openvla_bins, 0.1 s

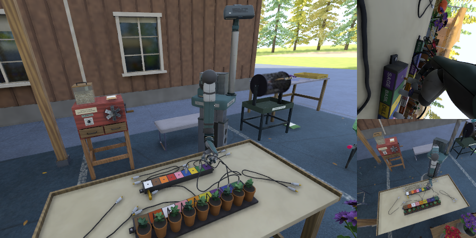R 166 268 1056, -60 73 -34, 68 24 -69, 2, tips 18 33 107, 18 56 109, 7 46 61. Base. Camera 712, -5 -93 -37

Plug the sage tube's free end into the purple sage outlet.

128 129 129 128 129 128 0 128 128 128 128 128 128 128 128 128 128 128 128
